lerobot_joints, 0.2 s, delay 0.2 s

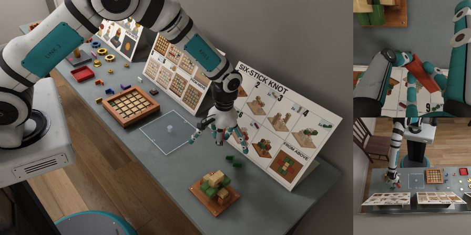R joints 8 47 93 -7 41 -53, 628 -98 124, -2 -8 -100, 64 76 -8, 31, tips 0 -13 144, 96 -31 142, 17 22 146, -18 23 146, -91 -30 144. Torso joints 776. Base. Camera 210 -630 862, 31 66 -69, 91 -42 0
{"j1.pos": 7.8, "j2.pos": 46.7, "j3.pos": 92.6, "j4.pos": -7.2, "j5.pos": 41.5, "j6.pos": -52.5, "grip.pos": 19, "thumb_x.pos": 0.0, "thumb_y.pos": -12.9, "thumb_z.pos": 144.5, "index_x.pos": 96.1, "index_y.pos": -31.2, "index_z.pos": 142.3, "middle_x.pos": 16.8, "middle_y.pos": 21.9, "middle_z.pos": 146.1, "ring_x.pos": -18.3, "ring_y.pos": 23.1, "ring_z.pos": 145.7, "little_x.pos": -91.1, "little_y.pos": -29.7, "little_z.pos": 144.5, "t1.pos": 776.1, "forward.pos": 0.0, "left.pos": 0.0, "turn_left.pos": 0.0}

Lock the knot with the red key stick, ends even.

{"j1.pos": 14.4, "j2.pos": 38.5, "j3.pos": 96.7, "j4.pos": -6.6, "j5.pos": 40.9, "j6.pos": -74.7, "grip.pos": 10, "thumb_x.pos": 0.0, "thumb_y.pos": -10.4, "thumb_z.pos": 143.2, "index_x.pos": 96.0, "index_y.pos": -31.1, "index_z.pos": 142.4, "middle_x.pos": 7.8, "middle_y.pos": 19.9, "middle_z.pos": 143.1, "ring_x.pos": -9.4, "ring_y.pos": 20.2, "ring_z.pos": 142.8, "little_x.pos": -89.6, "little_y.pos": -28.9, "little_z.pos": 145.2, "t1.pos": 776.1, "forward.pos": 0.0, "left.pos": -0.1, "turn_left.pos": 0.0}
